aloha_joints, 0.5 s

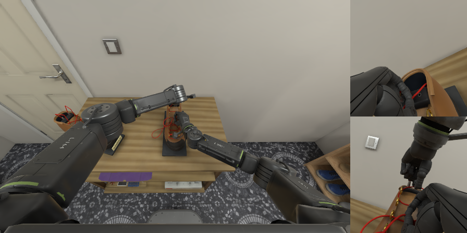R joints 36 24 -70 86 -41 -35 118, 593 5 150, 52 51 -69, 82 -8 56, 0, tips 13 34 90, 16 41 91, 6 38 53, -8 36 47, -18 35 43. L joints 71 6 -88 61 30 -71 88, 662 5 194, 11 -3 -99, -93 -35 -9, 0, tips 14 -34 90, 17 -41 91, 5 -38 53, -9 -36 47, -18 -35 43. Torso joints 853. Base. Head 0 50. Camera 132 -1 719, 64 0 -77, 0 -100 0
[1.238, 0.099, -1.529, 1.064, 0.530, -1.248, 1.545, 0.00, 0.014, -0.034, 0.090, 0.017, -0.041, 0.091, 0.005, -0.038, 0.053, -0.009, -0.036, 0.047, -0.018, -0.035, 0.043, 0.625, 0.426, -1.221, 1.497, -0.712, -0.608, 2.057, 0.00, 0.013, 0.034, 0.090, 0.016, 0.041, 0.091, 0.006, 0.038, 0.053, -0.008, 0.036, 0.047, -0.018, 0.035, 0.043, 0.853, 0.000, 0.000, 0.000, 0.001, 0.874]

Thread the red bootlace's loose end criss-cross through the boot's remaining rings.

[1.244, 0.158, -1.507, 1.172, 0.496, -1.253, 1.603, 0.00, 0.016, -0.044, 0.085, 0.019, -0.032, 0.084, 0.005, -0.038, 0.053, -0.009, -0.036, 0.047, -0.018, -0.035, 0.043, 0.625, 0.426, -1.221, 1.496, -0.712, -0.608, 2.058, 0.00, 0.016, 0.043, 0.085, 0.018, 0.032, 0.085, 0.006, 0.038, 0.053, -0.008, 0.036, 0.047, -0.018, 0.035, 0.043, 0.853, 0.000, 0.000, 0.000, -0.001, 0.873]
